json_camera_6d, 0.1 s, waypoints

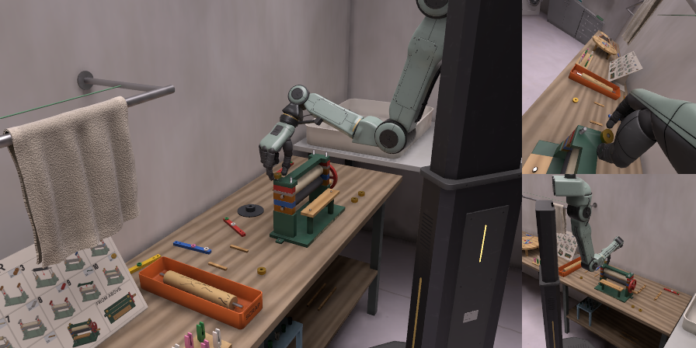R 56 -3 1617, 3 92 38, -76 27 -59, 21, tips 19 28 149, 20 84 150, 8 53 81, -13 49 73. Base. Camera 866, -3 -92 -39
{"arm": {"position": [0.056, -0.003, 1.617], "rotation": [0.644, 0.277, -0.713, -0.765, 0.269, -0.586], "gripper": 0.021, "thumb": [0.019, 0.028, 0.149], "index": [0.020, 0.084, 0.150], "middle": [0.008, 0.053, 0.081], "ring": [-0.013, 0.049, 0.073]}, "base": [0.000, 0.000, 0.000]}

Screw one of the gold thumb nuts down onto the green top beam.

{"arm": {"position": [0.056, -0.003, 1.616], "rotation": [0.644, 0.277, -0.713, -0.765, 0.269, -0.585], "gripper": 0.022, "thumb": [0.019, 0.027, 0.149], "index": [0.020, 0.084, 0.150], "middle": [0.008, 0.054, 0.086], "ring": [-0.013, 0.049, 0.079]}, "base": [0.000, 0.000, 0.000]}
